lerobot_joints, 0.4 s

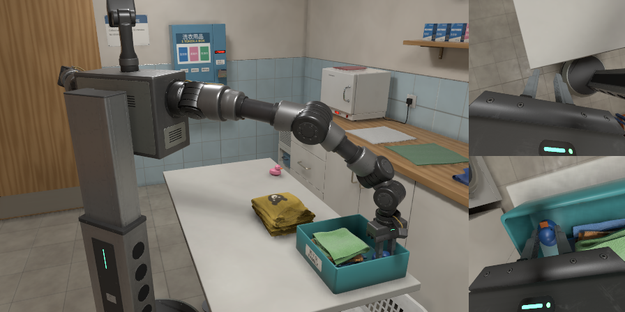R joints 54 87 -124 46 -22 37 31, 151 -870 850, 4 -4 -100, -72 70 -6, 30. L joints 96 64 -117 126 -43 -6 76, 437 277 981, 20 -43 -88, -93 -35 -4, 30. Torso joints 817. Base. Camera -912 -930 1533, 83 45 -34, 47 -88 -2
{"right_j1.pos": 53.6, "right_j2.pos": 87.1, "right_j3.pos": -124.3, "right_j4.pos": 46.3, "right_j5.pos": -21.9, "right_j6.pos": 37.4, "right_j7.pos": 31.4, "right_grip.pos": 28, "left_j1.pos": 96.4, "left_j2.pos": 63.7, "left_j3.pos": -116.5, "left_j4.pos": 126.3, "left_j5.pos": -42.8, "left_j6.pos": -6.3, "left_j7.pos": 76.4, "left_grip.pos": 27, "t1.pos": 816.8, "forward.pos": 0.0, "left.pos": 0.0, "turn_left.pos": 0.0}

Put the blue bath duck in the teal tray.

{"right_j1.pos": 52.9, "right_j2.pos": 86.8, "right_j3.pos": -124.5, "right_j4.pos": 45.6, "right_j5.pos": -20.9, "right_j6.pos": 38.4, "right_j7.pos": 32.1, "right_grip.pos": 41, "left_j1.pos": 96.4, "left_j2.pos": 63.7, "left_j3.pos": -116.5, "left_j4.pos": 126.3, "left_j5.pos": -42.8, "left_j6.pos": -6.3, "left_j7.pos": 76.4, "left_grip.pos": 27, "t1.pos": 816.7, "forward.pos": 0.0, "left.pos": 0.0, "turn_left.pos": 0.0}
